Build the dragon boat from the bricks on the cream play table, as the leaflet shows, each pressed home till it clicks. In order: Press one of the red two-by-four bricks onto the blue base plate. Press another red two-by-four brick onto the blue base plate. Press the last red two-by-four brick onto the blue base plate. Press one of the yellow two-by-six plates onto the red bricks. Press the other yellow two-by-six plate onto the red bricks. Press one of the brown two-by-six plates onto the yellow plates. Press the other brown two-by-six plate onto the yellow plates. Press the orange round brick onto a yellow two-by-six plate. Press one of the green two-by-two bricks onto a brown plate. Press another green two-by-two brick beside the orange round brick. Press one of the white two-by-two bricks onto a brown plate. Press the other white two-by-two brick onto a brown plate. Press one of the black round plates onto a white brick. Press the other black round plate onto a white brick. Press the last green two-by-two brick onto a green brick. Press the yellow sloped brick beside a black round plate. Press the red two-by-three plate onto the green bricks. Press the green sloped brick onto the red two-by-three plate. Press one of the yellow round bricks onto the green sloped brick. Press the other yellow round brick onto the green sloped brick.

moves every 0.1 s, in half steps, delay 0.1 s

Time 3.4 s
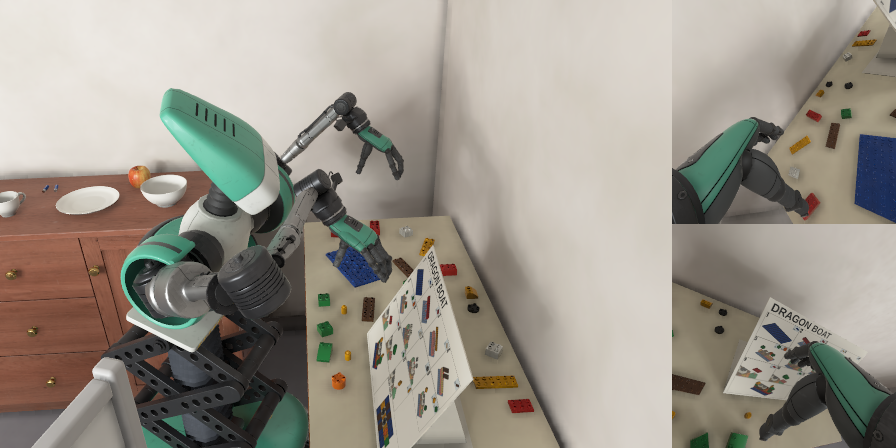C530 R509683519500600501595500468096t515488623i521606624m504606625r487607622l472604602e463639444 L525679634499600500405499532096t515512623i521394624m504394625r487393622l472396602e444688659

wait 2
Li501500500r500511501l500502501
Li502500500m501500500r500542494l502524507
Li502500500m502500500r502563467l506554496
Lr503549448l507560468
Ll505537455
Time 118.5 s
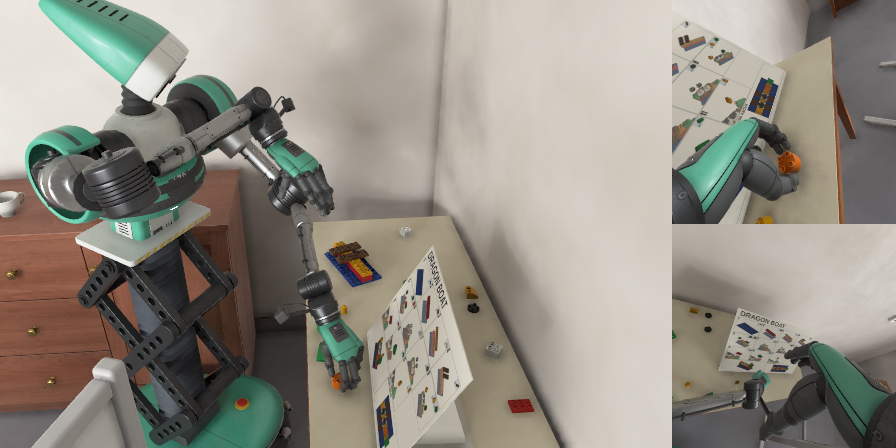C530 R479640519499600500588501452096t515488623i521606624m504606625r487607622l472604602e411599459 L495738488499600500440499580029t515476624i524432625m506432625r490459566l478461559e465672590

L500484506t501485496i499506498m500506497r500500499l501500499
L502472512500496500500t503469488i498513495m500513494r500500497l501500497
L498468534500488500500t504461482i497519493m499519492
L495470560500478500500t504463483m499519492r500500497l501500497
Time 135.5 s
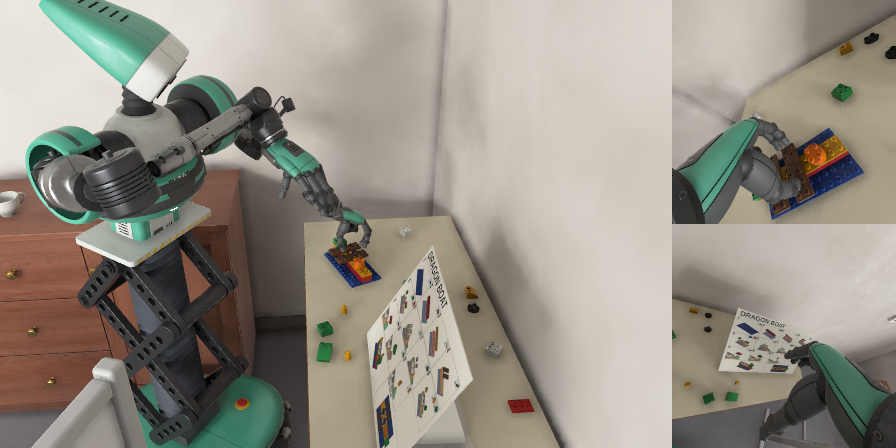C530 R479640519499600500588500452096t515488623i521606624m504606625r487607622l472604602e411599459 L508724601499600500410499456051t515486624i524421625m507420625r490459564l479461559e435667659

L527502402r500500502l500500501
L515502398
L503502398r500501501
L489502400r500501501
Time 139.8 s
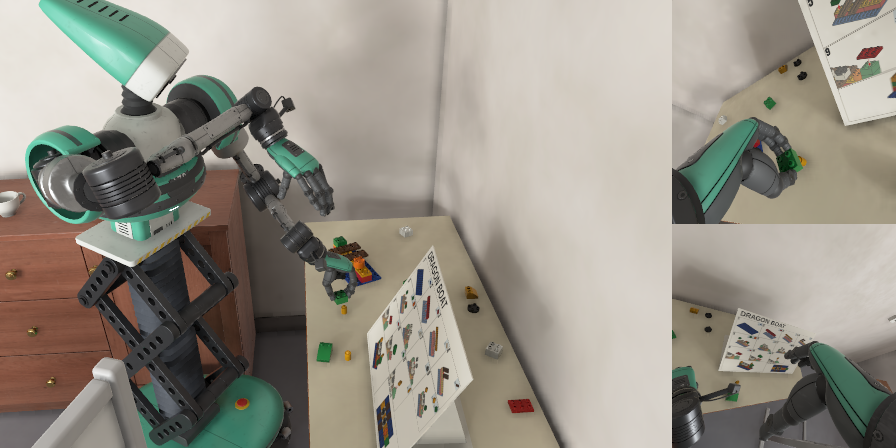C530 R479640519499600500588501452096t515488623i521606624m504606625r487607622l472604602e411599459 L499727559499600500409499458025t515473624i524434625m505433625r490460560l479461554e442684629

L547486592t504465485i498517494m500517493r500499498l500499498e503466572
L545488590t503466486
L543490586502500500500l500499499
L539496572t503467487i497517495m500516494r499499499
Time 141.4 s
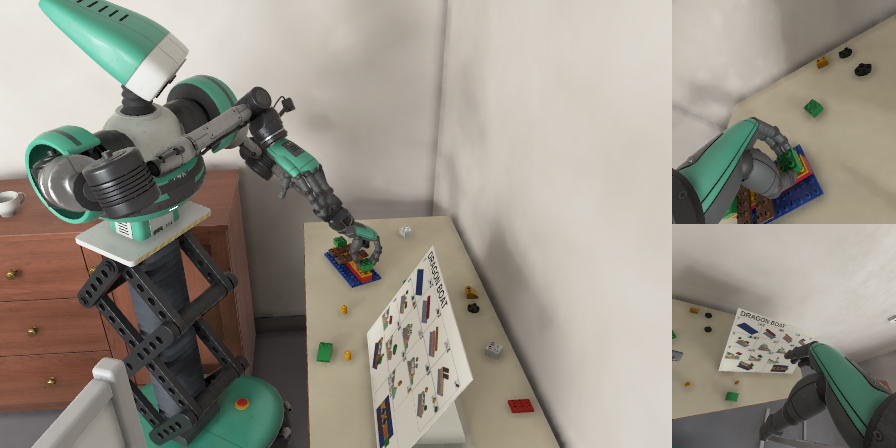C530 R479640519499600500588501452096t515488623i521606624m504606625r487607622l472604602e411599459 L514728590500600500410500457026t515474624i523433625m506433625r490457556l478458551e441674649

L496514500
L498512500500500498500
L500506500
Lt503469488
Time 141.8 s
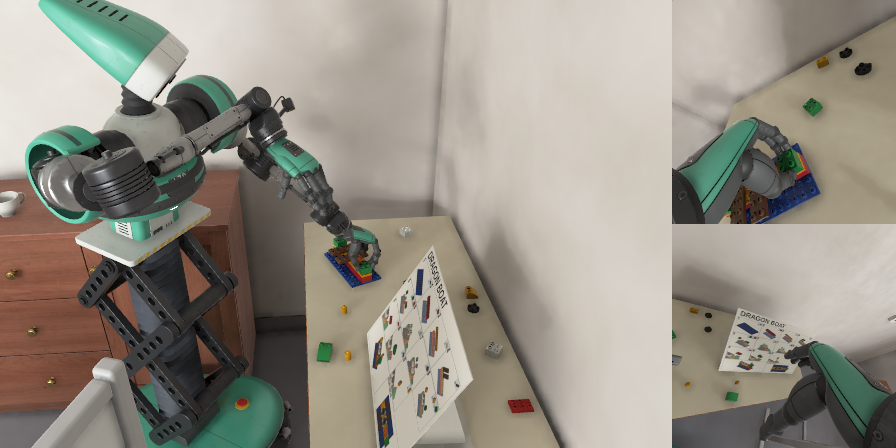C530 R479640519499600500588501452096t515488623i521606624m504606625r487607622l472604602e411599459 L513730590503600500410502456026t515474624i523433625m506433625r490457556l478458551e440675649

hold
hold
Lt503467487i498517494m499516493
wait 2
L500502502
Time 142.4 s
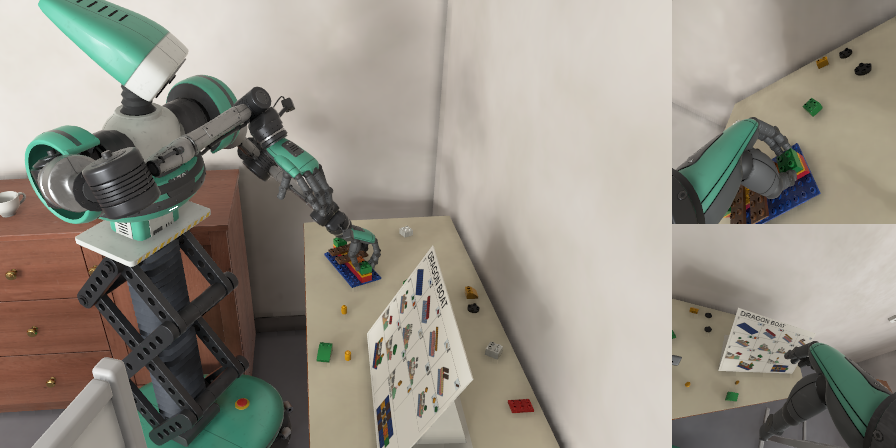C530 R479640519499600500588501452096t515488623i521606624m504606625r487607622l472604602e411599459 L513730589503600500410502456025t514474624i523433625m505433625r490457556l478458551e440675649

L500502504t504466486m500517493
L500502504500498500500
hold
hold
hold
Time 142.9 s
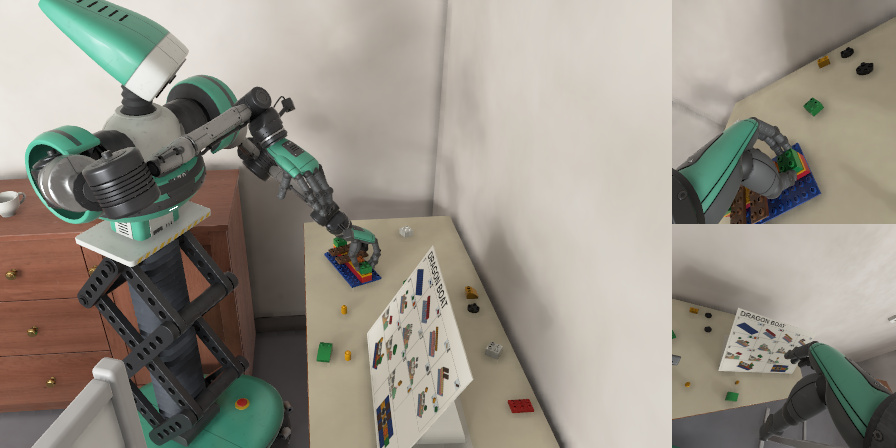C530 R479640519499600500588501452096t515488623i521606624m504606625r487607622l472604602e411599459 L513730590503600499410502456025t515474624i524433625m506433625r490457556l478458551e439675649

hold
L500508500
L500514500
L498518502
L498522502e502500500
L500520502
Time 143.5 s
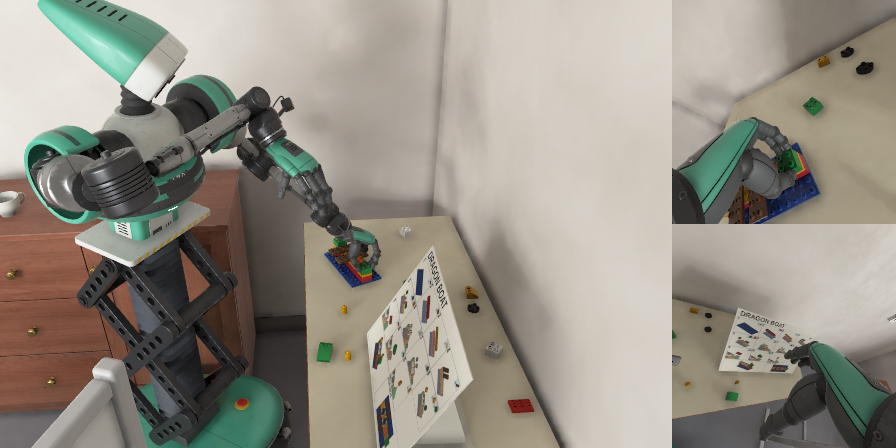C530 R479640519500600500588500452096t515488623i521606624m504606625r487607622l472604602e411599459 L513731590503600499410503456025t515474624i524434625m506433625r490457556l478458551e439675648

L498518502t504465485i498517494
L498512502t505464485i498518494m499517493
L498508502t505463485m499518493
L498504500t505463484m499518492
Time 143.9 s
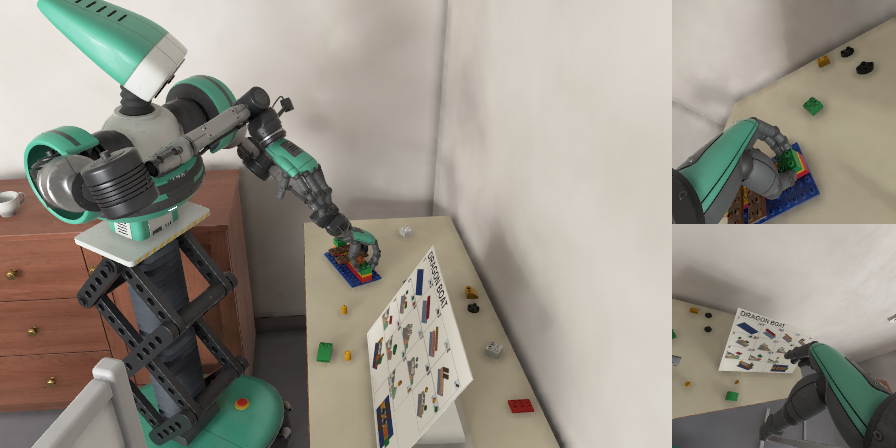C530 R479640519500600500588500452096t515488623i521606624m504606625r487607622l472604602e411599459 L513731590503600499410503456025t515474624i524434625m506433625r490457556l478458551e440674649

L498502500
Lt504464485
L500502502
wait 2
Lt504465486i497517494m500517493
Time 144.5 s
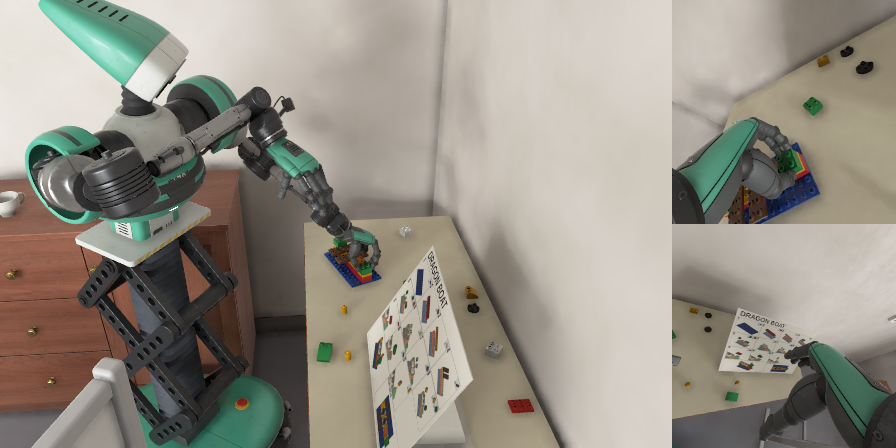C530 R479640519500600500588501452096t515488623i521606624m504606625r487607622l472604602e411599459 L514731590503600499410502456025t515474624i524434625m505433625r490457556l478458551e440674649

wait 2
L498500500t502482495i499509498m500509497
Lt501500500i501500500m500501500
Lt500501500i501499500m500499500
L500498500t500501500i500499500m500499500
L500484500t500501500i500498500m500498500
L500468500500502500500t500502500i500498500m499498500
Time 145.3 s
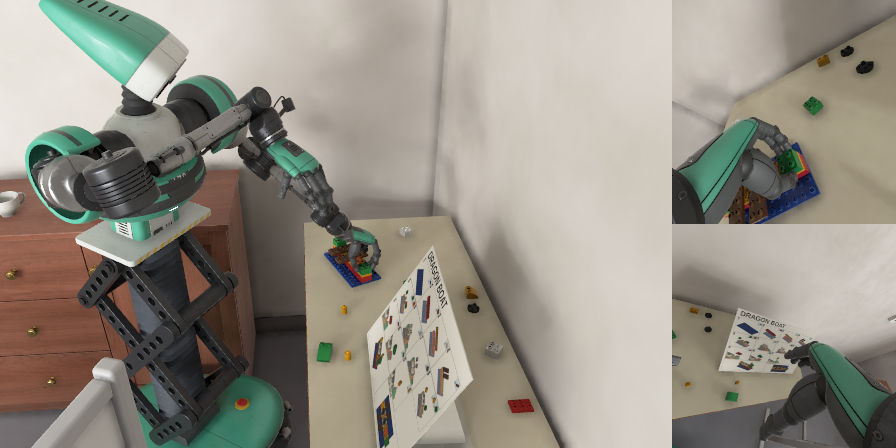C530 R479640519499600500588501452096t515488623i521606624m504606625r487607622l472604602e411599459 L513731590502600500410502456030t515476624i524432625m506431625r490457556l478458551e440674649

L502454502500512500500t500508500i500492500m500492500r500501504l500501503
L502448504500522502500t500510500i500490500m500490500
L506444506500530502500t500507500i500493500m501493500r500502507l501502506
L508444508500534502500l500501503
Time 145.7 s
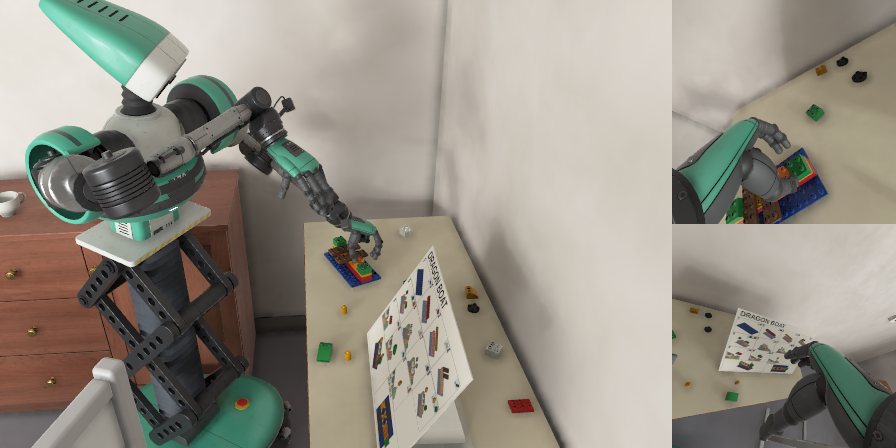C530 R479640519499600500588501452096t515488623i521606624m504606625r487607622l472604602e411599459 L514722590502600499407502464044t515483624i524424625m505424625r490458559l478459553e441670653

L512446512500536502500r500499503e514434546
L516448516500538500500r500500502l500500502
L520452522500538500500r500500502
L524460528500536502500r500501502
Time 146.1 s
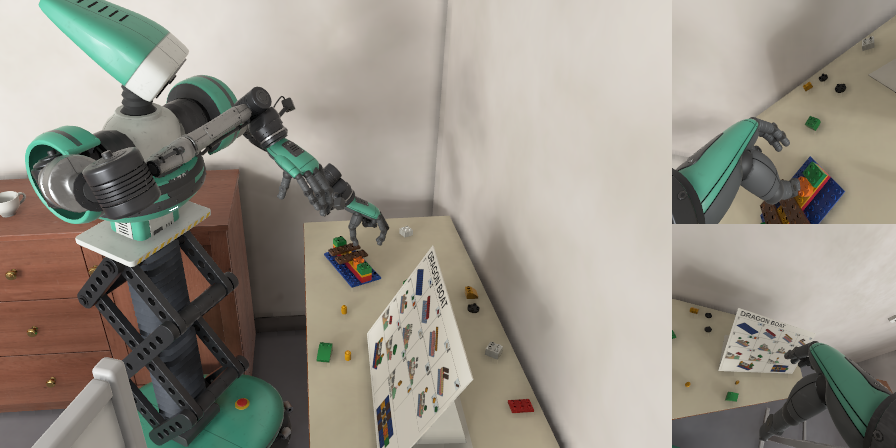C530 R479640519499600500588501452096t515488623i521606624m504606625r487607622l472604602e411599459 L517709594501600499400501494050t515486624i524421625m506421625r490459564l478460557e443652665

L532470532500536502500i500499500l500500501
L536480536500536500500
L538488540500536500500l501500501
L538496542500536500500
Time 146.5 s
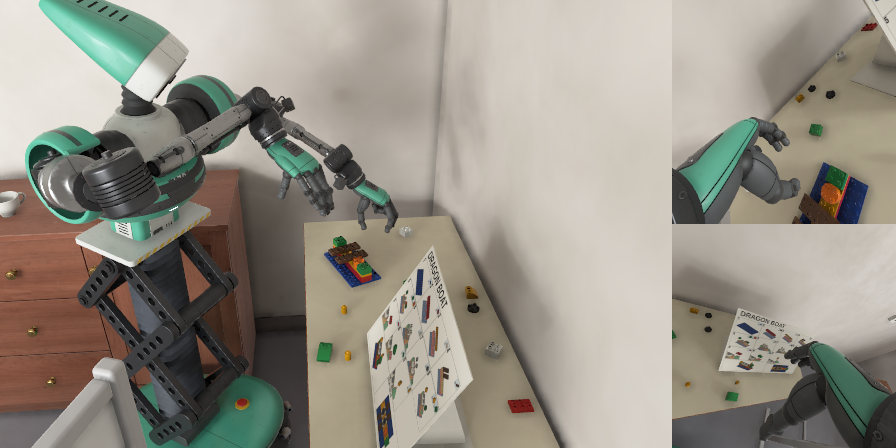C530 R479640519499600500588501452096t515488623i521606624m504606625r487607622l472604602e411599459 L524703601500600499402500521050t515486624i524421625m506421625r490459566l478460558e442644670

L538502542502536500500
L538508542502536500500l500501501
L536514540500536500500
L532520536500532500500
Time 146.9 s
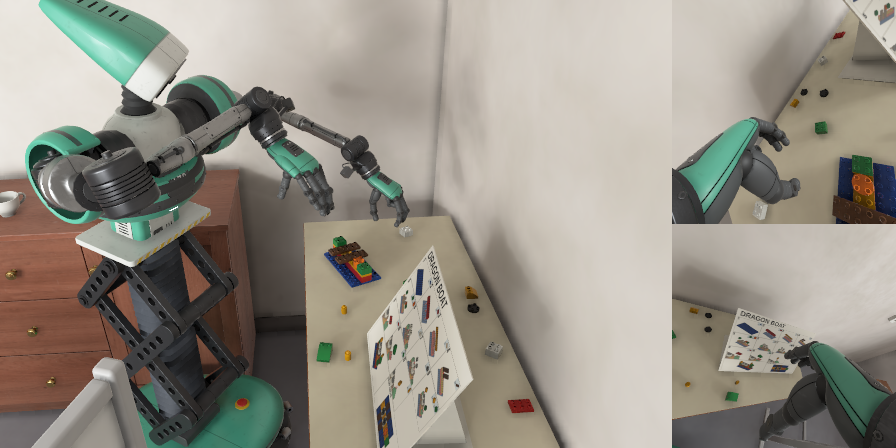C530 R479640519499600500588501452096t515488623i521606624m504606625r487607622l472604602e411599459 L531704609499600500410500544050t515486624i524421625m506421625r490460566l479461559e443640670

L524524526502528500500
L516524518502522500500
L508524510500514500500
L504522506500508498500e516488494
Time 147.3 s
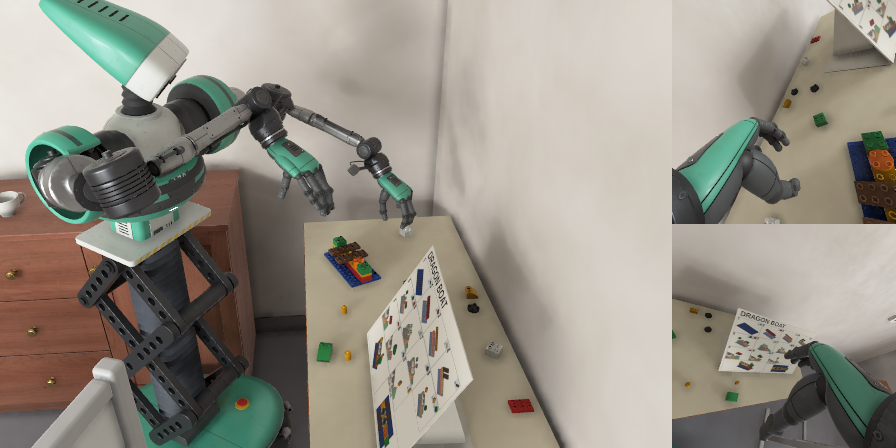C530 R479640519499600500588501452096t515488623i521606624m504606625r487607622l472604602e411599459 L537710616499600500423499563050t515486624i524421625m506421625r490460566l479461560e449635669

L502514504
hold
hold
hold
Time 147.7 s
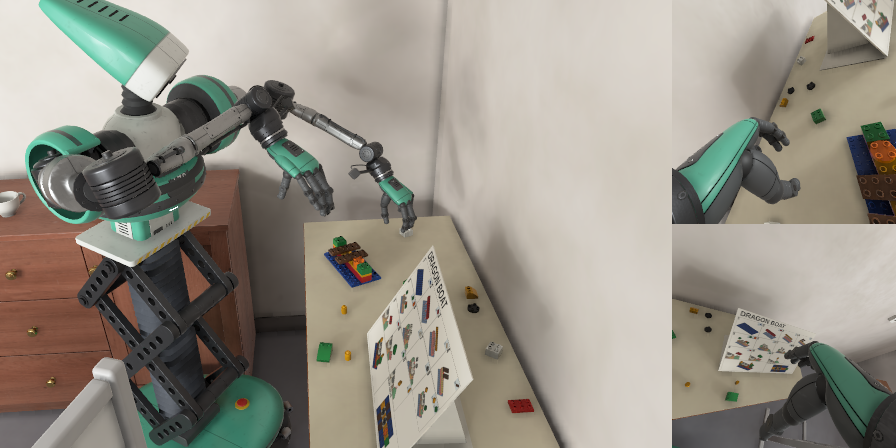C530 R479640519499600500588501452096t515488623i521606624m504606625r487607622l472604602e411599459 L537712616500600500424500565050t515486624i524421625m506421625r490460566l479461560e450634668

B502501496
B506503484
B513507467
L504502498500500502500 B519510453
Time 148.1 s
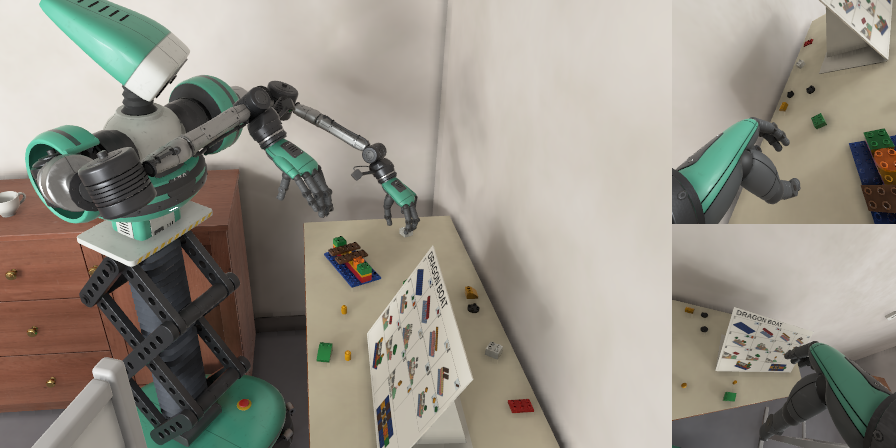C530 R479640516500600500586500449096t515488623i521606624m504606625r487607622l472604602e410599458 L540712611500600500426500568050t515486624i524421625m506421625r490460566l479461560e454634667

B524511442
B526512435
B527513434
B525512439
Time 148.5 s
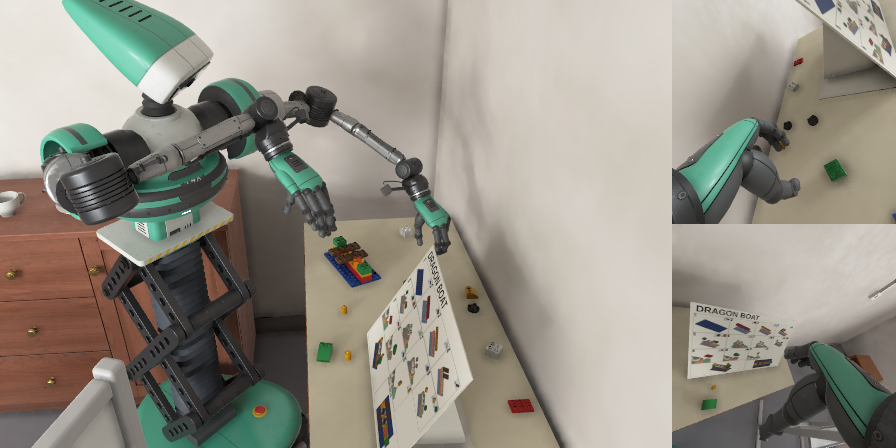C530 R482640498499600500576501435096t515488623i521606624m504606625r487607622l472604602e403599454 L559712580499600500440499580050t515486624i524421625m506421625r490460566l479461560e482634652

B520510449
B515507462
B509504478
hold
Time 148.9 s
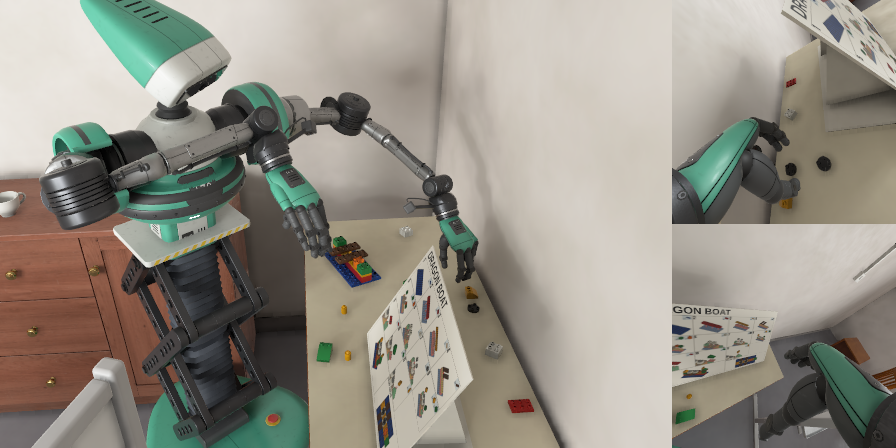C530 R481640483499600501566501425096t515488623i521606624m504606625r487607622l472604602e396599451 L569712553499600501452499588050t515486624i524421625m506421625r490460566l479461560e506633633

hold
hold
hold
hold
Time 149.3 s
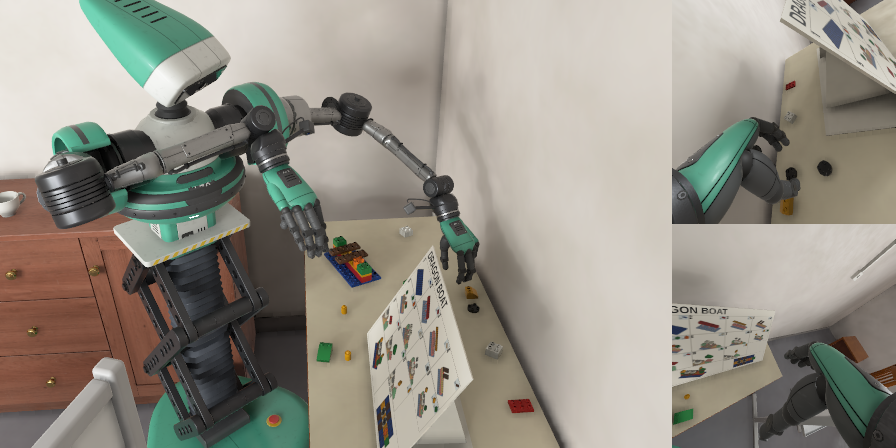C530 R480640484500600500566500425096t515488623i521606624m504606625r487607622l472604602e396599451 L569712554499600500452499588050t515486624i524421625m506421625r490460566l479461560e506634633

hold
L498498501
hold
hold
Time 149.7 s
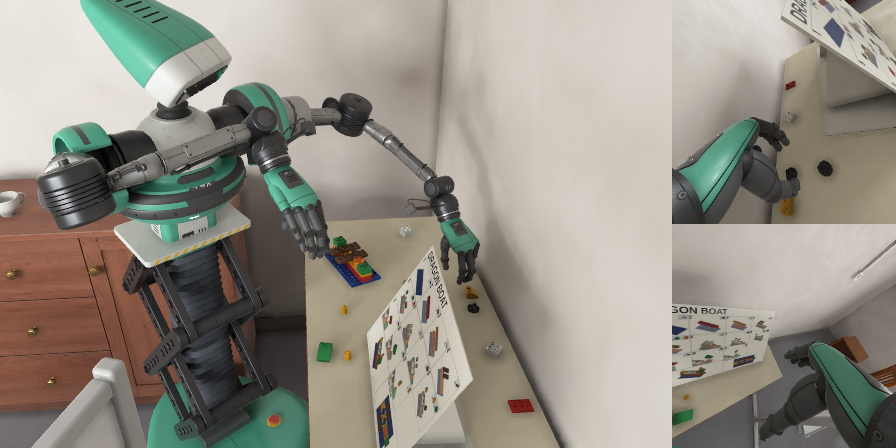C530 R481640483500600500566501425096t515488623i521606624m504606625r487607622l472604602e396599451 L569712554499600500452499588050t515486624i524421625m506421625r490460566l479461560e506634633

hold
R502506499 L500506500e494522502
R501520497e503522497 L500520500e484564504
R499538498e505540492 L500538500e477598502
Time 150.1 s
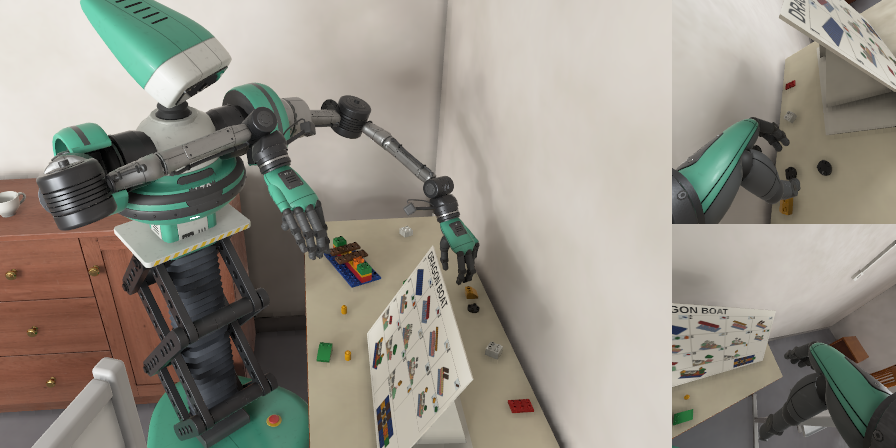C530 R481641483500600500566501425096t515488623i521606624m504606625r487607622l472604602e396600451 L569713554499600500452499588050t515486624i524421625m506421625r490460566l479461560e505635633

R502548499501500502500e508552488 L500548500e477608496
R502552499e509552490 L501552497e479600491
R500544500500500500500e507544491 L501544497e484584491
R498534501e507540491 L500534500e484578493
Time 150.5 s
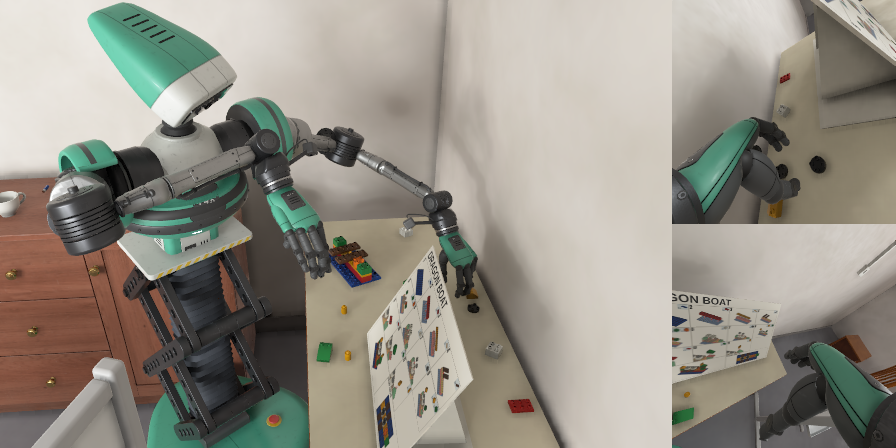C530 R481652483499600501566502425096t515488623i521606624m504606625r487607622l472604602e398610448 L569724554499600500452499588050t515486624i524421625m506421625r490460566l479461560e501657633

R496522501e507538491 L498522501e484574493
R497506503499500498500 L500506500e486552492
R499496503 Le494520496
hold
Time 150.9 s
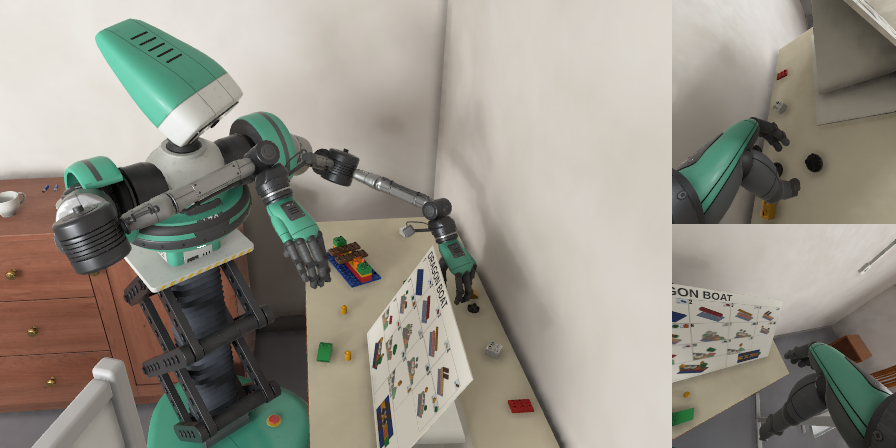C530 R481656483500600500566500425096t515488623i521606624m504606625r487607622l472604602e399617447 L569727553499600500452500588050t515486624i524421625m506421625r490460566l479461560e497672631

hold
hold
L509506479500508500500t500499500i500501500m500501500
L521510460500514500500t501494500i499503500m500503499r500500499l500500499
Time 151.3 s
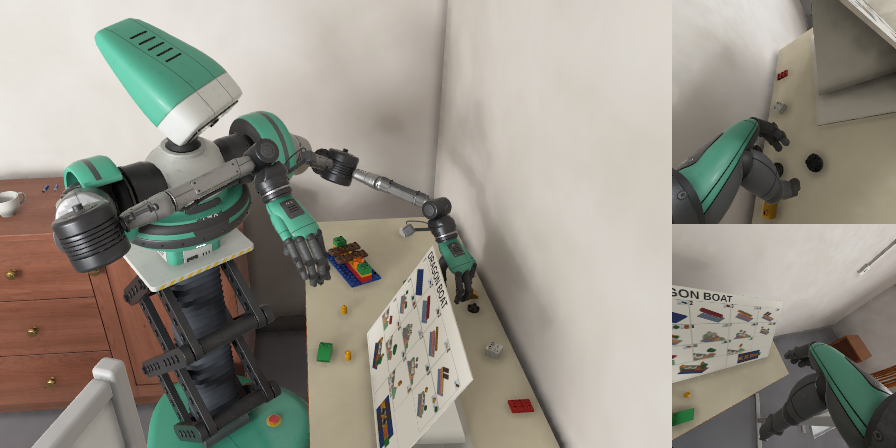C530 R481656484500600500566500425096t515488623i521606624m504606625r487607622l472604602e399617447 L569728553499600500452499588050t515486624i524421625m506421625r490460566l479461560e497672631

L533512451500516500500t500498500i500502500m500501500r500501500l500499500
L539514446500516500500
L547512437500514500500r500500501
L549512427499510498500t500501500
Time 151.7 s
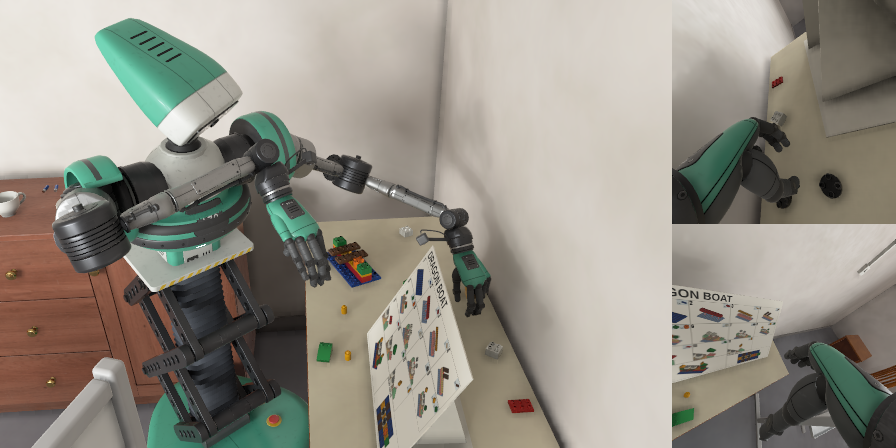C530 R481656483500600500566500425096t515488623i521606624m504606625r487607622l472604602e399617447 L578731540498600501465499594046t515484624i524423625m506422625r490460566l478460560e508675615

L541510422499502498500
L528508423499492498500l500501500
L521504432499480498500
L515500443499472498500
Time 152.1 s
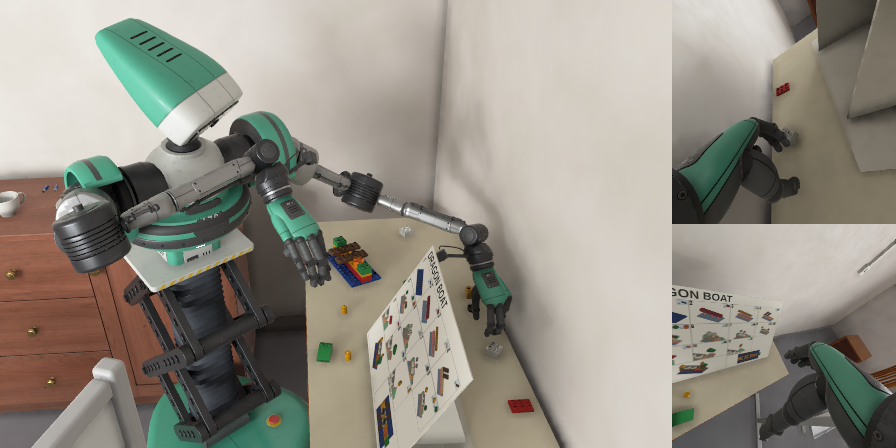C530 R481656483500600500566500425096t515488623i521606624m504606625r487607622l472604602e399617447 L585733525498600501463499593047t515484624i524423625m506422625r490460566l478461560e512678601

L509500456499466498500
L506500466499464498500
L503500475499464498500
L501498480499464498500
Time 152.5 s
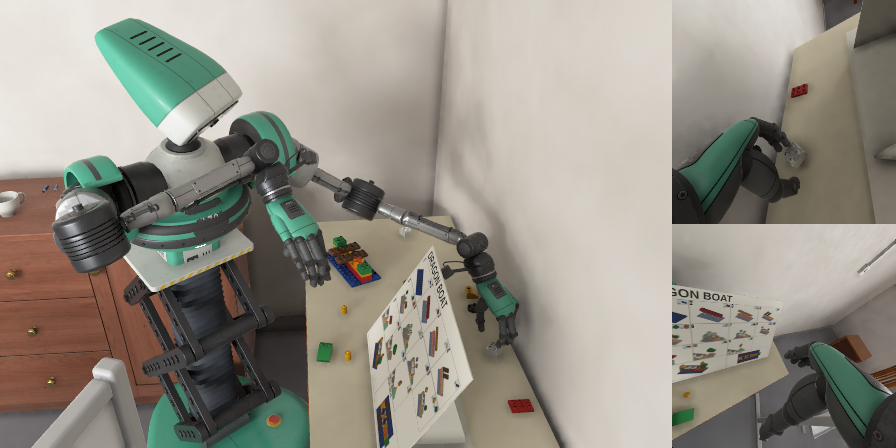C530 R481656483500600500566500425096t515488623i521606624m504606625r487607622l472604602e399617447 L587733516499600501441499580047t515484624i524423625m506422625r490460566l478461560e513679594

L501500487499466498500
L501498491499468498500
L499498496500472500500
L497500499500476500500
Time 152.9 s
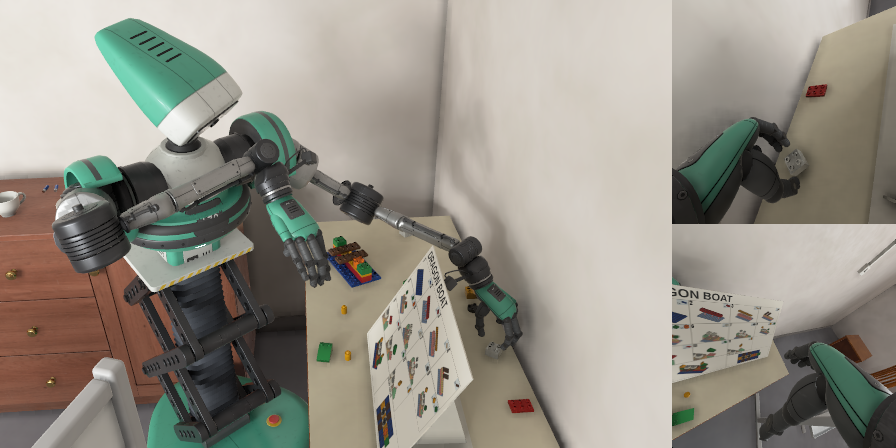C530 R481656483500600500566501425096t515488623i521606624m504606625r487607622l472604602e399617447 L587732514499600500421499561047t515484624i524423625m506422625r490460566l478461560e512682592

L498500501500486500500
hold
hold
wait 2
L503506497t500498500i500501500m500501500
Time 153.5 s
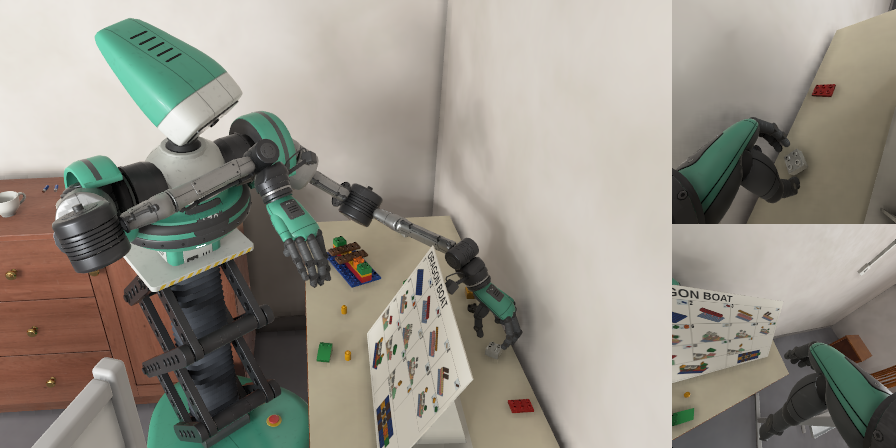C530 R481656483500600500566501425096t515488623i521606624m504606625r487607622l472604602e399617447 L587733514499600500417499556047t515484624i524423625m506422625r490460566l478461560e511682591

L509512495t501493499i499504499m500504499r500500498l501499498
L507516495500502500500t500498500i500501500m500501500r500500499l501500500
L503518497t500501500
L502518499r500500501l500500501
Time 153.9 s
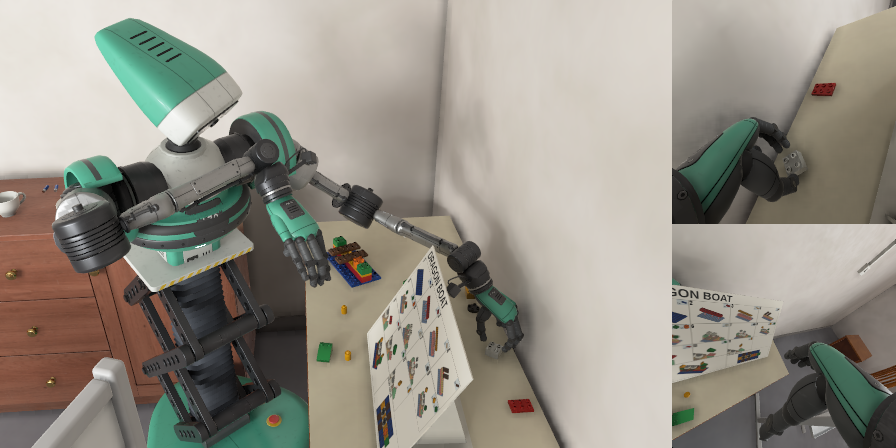C530 R481656483500600500566500425096t515488623i521606624m504606625r487607622l472604602e399617447 L588735513499600500418499557040t515480624i524425625m506425625r490460565l479461559e511683589

L500514500
L500510500
L500506500
hold
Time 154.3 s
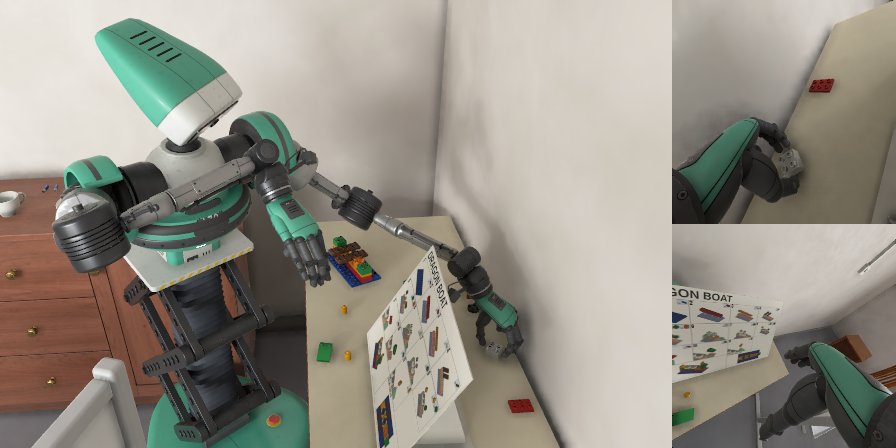C530 R481656483500600500566500425096t515488623i521606624m504606625r487607622l472604602e399617447 L588738513499600500418499557044t515483624i524424625m506424625r490460566l479461560e511683588

hold
hold
L499500498t500495500i500506500m500506500
Lt500489500i500511500m500511500
Lt500489500i500512500m500512500
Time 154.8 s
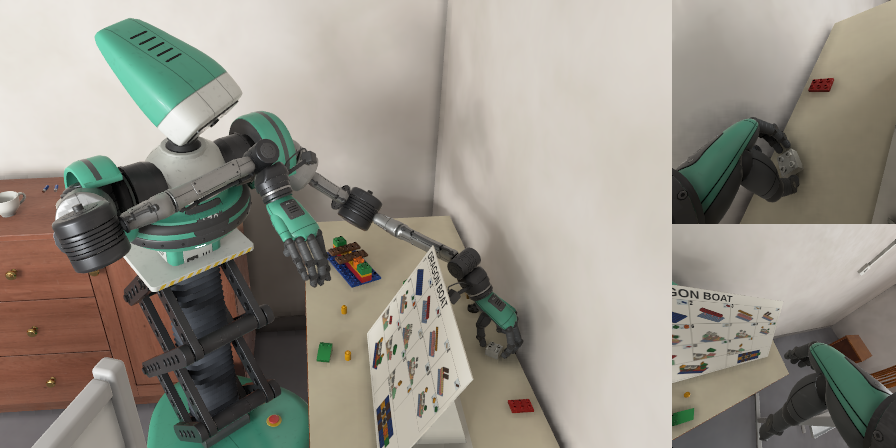C530 R481656483500600500566500425096t515488623i521606624m504606625r487607622l472604602e399617447 L588739512499600500418499557038t515480624i524427625m506427625r490460566l479461560e511683588

L498498501t500491500i500505500m500505500
L500492504t501494499i499503499m500503499
L499488509t502477493i498511496m500510495r500500497l500500498
L498486518500504500500t504463484i497519493m499518491
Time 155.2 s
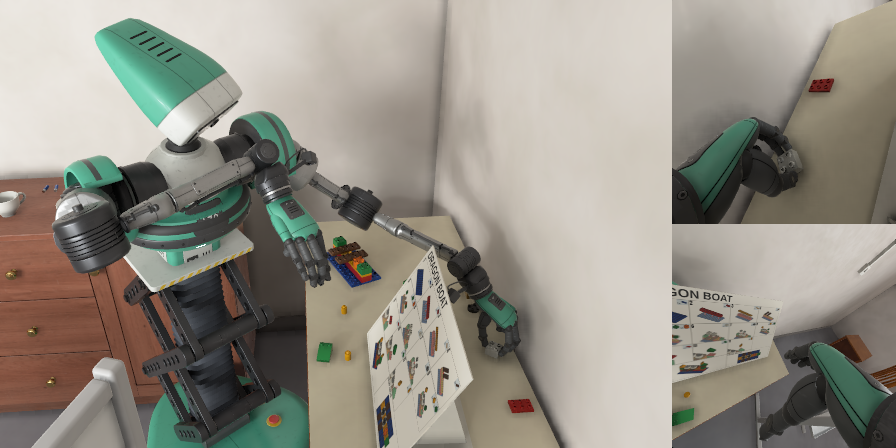C530 R481656483500600500566501425096t515488623i521606624m504606625r487607622l472604602e399617447 L588738513499600500418499557028t515475625i524433626m506433626r490460566l479461560e511683588

L496488527500510500500t505460482i497521493m499520491r500500497l501500497
L494492541500516500500t505459481i497523492m499522490r500500497
L495496553500520500500r500500497l501499497
L494498569500520500500t504461482i497522492m498521491r500500497
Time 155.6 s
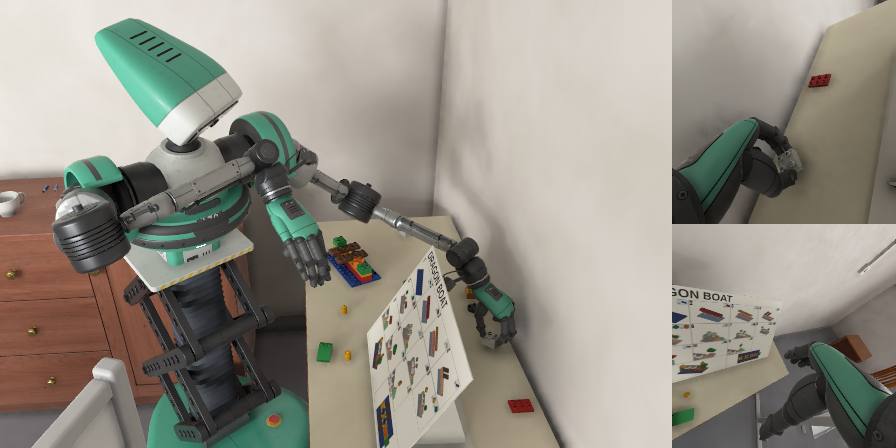C530 R481656483500600501566501425096t515488623i521606624m504606625r487607622l472604602e399617447 L587736522500600500424500565025t515474624i524434625m508433625r490460561l479461556e510681598

L490498579501514502500t504464484i497520493m497519492r500500497l500500498
L489494583t504467487i497518494m498518493l500500498
L487490582500496500500t504469488m500517493r500499497l500500498
L479484574500488500500t503470489i498517495m500516494l500499498
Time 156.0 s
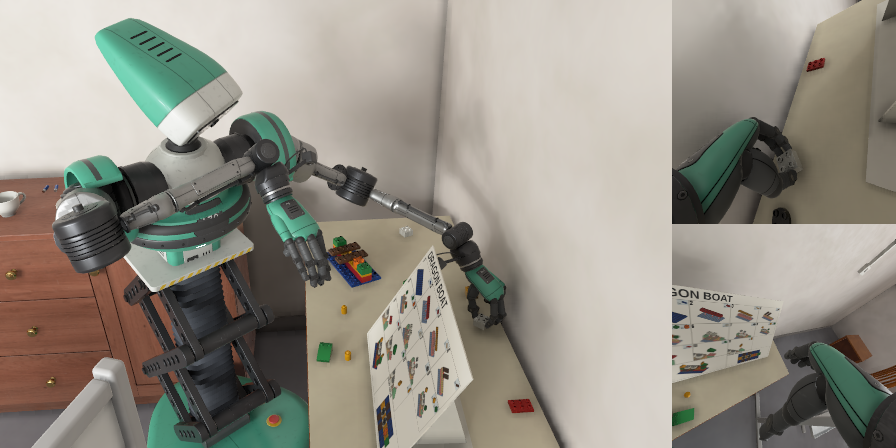C530 R481656483500600501566501425096t515488623i521606624m504606625r487607622l472604602e399617447 L585735537500600500428500569025t515474624i523434625m505434625r491460559l479460553e509678611

L473476564501484502500i499516495m500515494
L467474549501484502500t503471490r499499499l500499499
L467476536501486502500t503472490l500499499
L474480527501490502500t503473490i497515495m499514494r499498499
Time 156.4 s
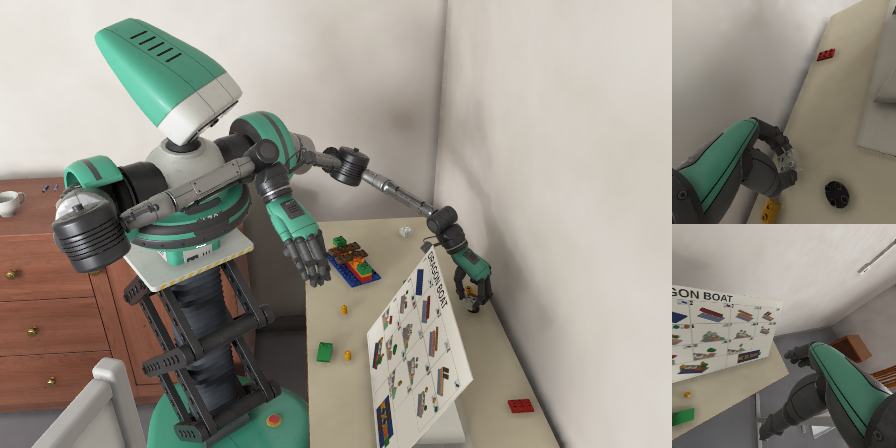C530 R481656483500600501566501425096t515488623i521606624m504606625r487607622l472604602e399617447 L578729551500600500420500560026t515474624i525434626m507433626r490459556l478459551e503668628

L483486517501492502500t502474491i497514496e488488520
L491494510
Lt503470489i498516495m499515494
L500500500t503469489
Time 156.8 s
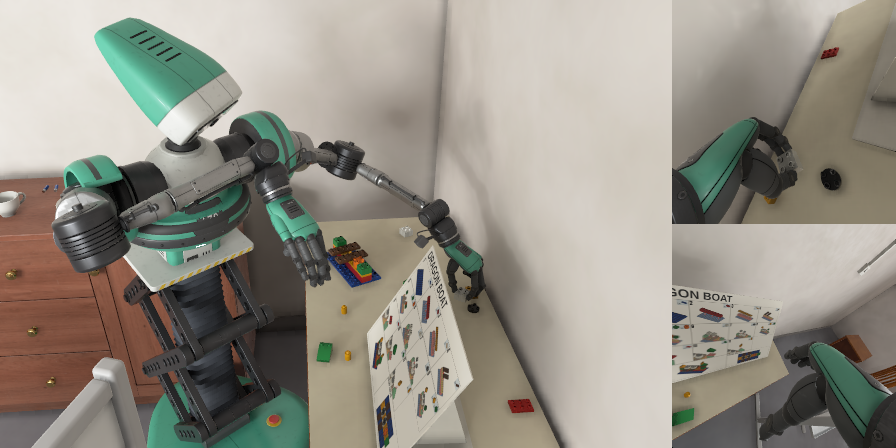C530 R481656483500600501566501425096t515488623i521606624m504606625r487607622l472604602e399617447 L576728554499600501418499557026t515474624i523434626m506434625r490457556l478458551e501667631

Lm499516494
hold
B501499505
B503496515
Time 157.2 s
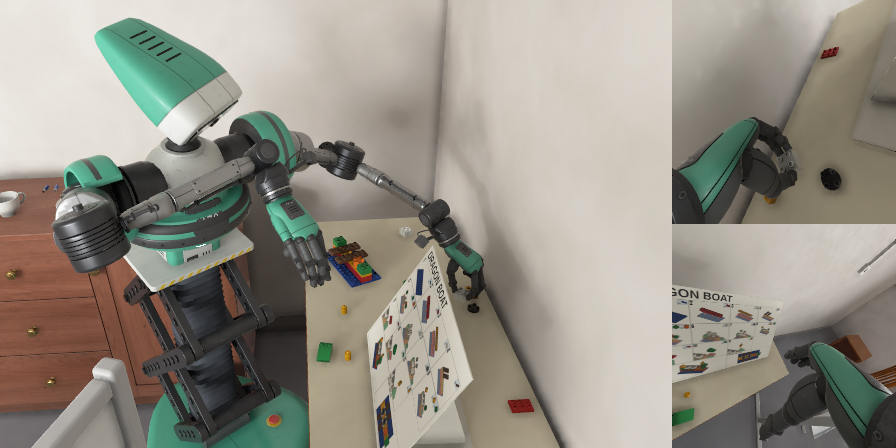C530 R481656483500600500566501425096t515488623i521606624m504606625r487607622l472604602e399617447 L576728554499600501418499557026t515474624i524434626m506434626r490457556l478458551e501667631

B506493525
Lt503471490m500515494 B509491535
B511489544
B512487553
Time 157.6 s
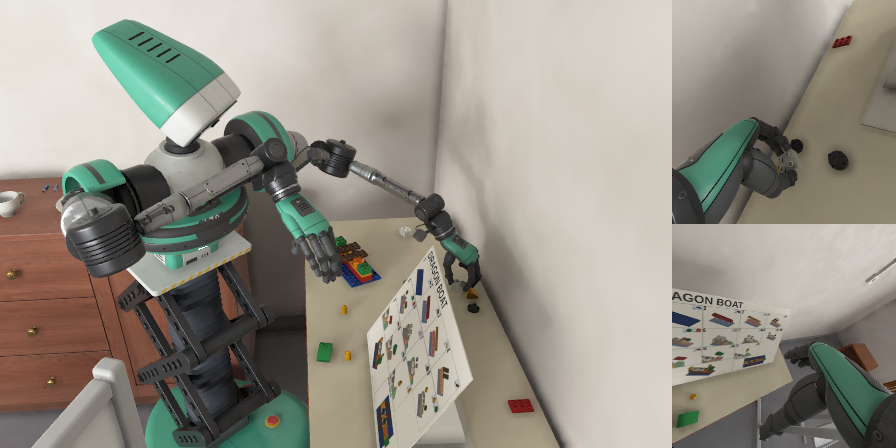C530 R487656486500600500572500431096t515488623i521606624m504606625r487607622l472604602e407617443 L575727565499600501413499550026t515474624i524434626m506434626r490457556l478458551e495667634

B514486560
B516484567
B517483572
B518482576
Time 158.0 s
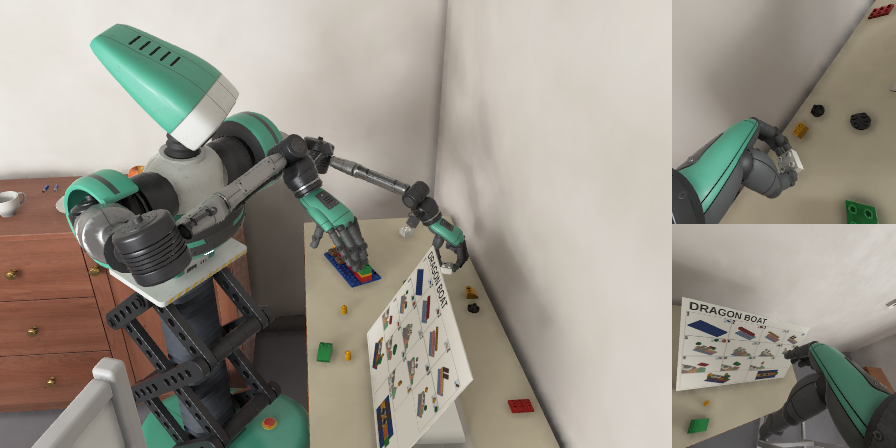C530 R500656496500600500585500448096t515488623i521606624m504606625r487607622l472604602e433617436 L569728591499600500405499530026t515474624i524434626m507434626r490457556l478458551e474667642

B519481578
B520481579
B519481579
B518482577
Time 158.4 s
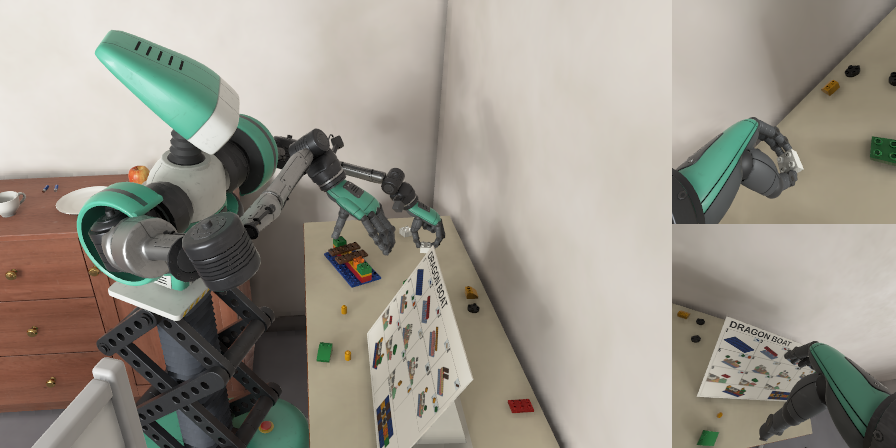C530 R510656507500600500594500467096t515488623i521606624m504606625r487607622l472604602e454617434 L558727615499600500400499509026t515474624i524434626m507434626r490457556l478458551e458667644

B518483573
B517483568
B515485562
B513487555
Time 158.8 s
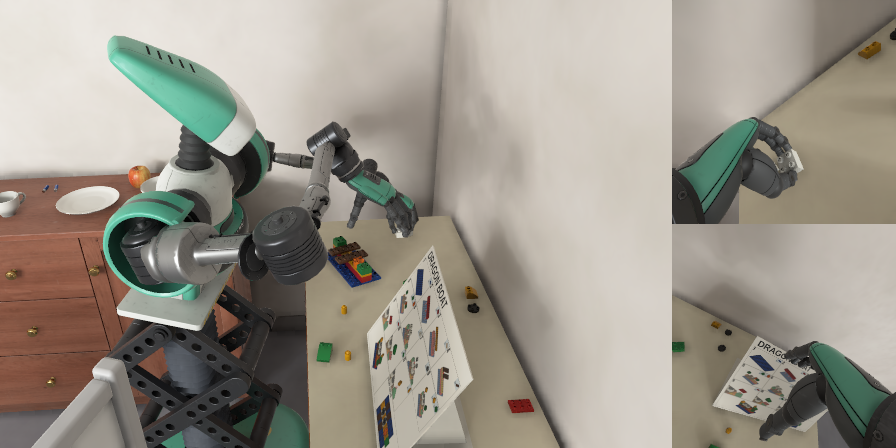C530 R518656520499600500599501488096t515488623i521606624m504606625r487607622l472604602e479617438 L541728636499600500401499487026t515474624i524434626m507434626r490457556l478458551e437667643

B511488547
B508490538
B506493528
B504496517
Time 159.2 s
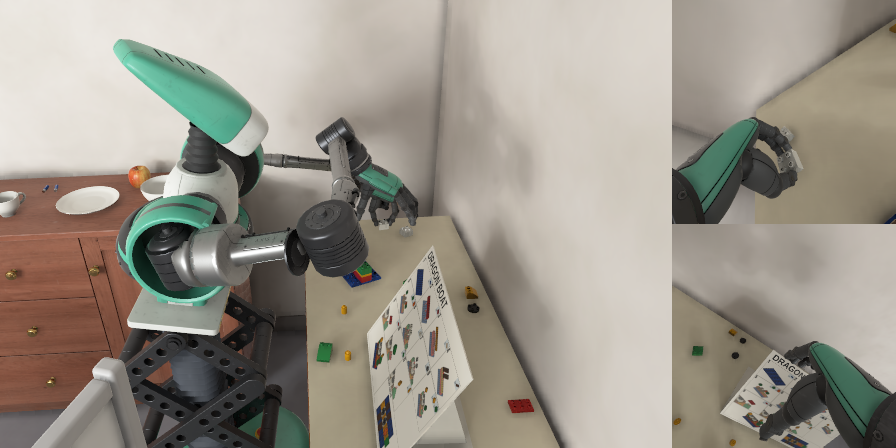C530 R522656529499600500600501502096t515488623i521606624m504606625r487607622l472604602e495617443 L529728647499600500403499474026t515474624i524434626m507434626r490457556l478458551e423667640

Lt502471490i498515495
hold
hold
hold
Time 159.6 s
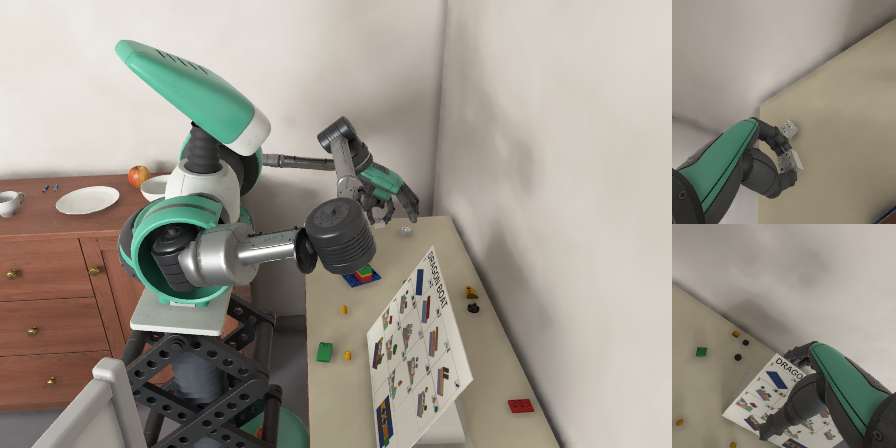C530 R522656531499600500600501504096t515488623i521606624m504606625r487607622l472604602e499617444 L527728649499600500404499472026t515474624i524434625m507434626r490457556l478458551e420667639

hold
hold
hold
hold
L494490490
